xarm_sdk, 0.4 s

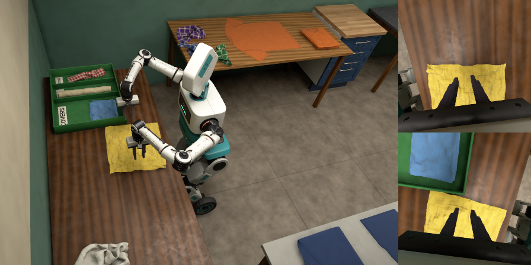R 453 -165 110, -1 0 -100, -100 1 1, 36. L 460 155 108, 0 0 -100, 100 -1 0, 37. Base. Camera 690 1252 1606, -32 -59 -74, -93 34 12
right.set_servo_cartesian([453.2, -165.4, 110.2, 179.4, 0.2, -90.7])
right.set_gripper_position(237)
left.set_servo_cartesian([459.7, 155.3, 107.8, -179.8, -0.3, 89.4])
left.set_gripper_position(246)
base.move(0.0, 0.0, 0.0)

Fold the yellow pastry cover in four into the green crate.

right.set_servo_cartesian([450.5, -167.2, 98.3, 179.5, 0.2, -91.7])
left.set_servo_cartesian([461.6, 156.5, 96.9, -179.9, -0.3, 88.5])
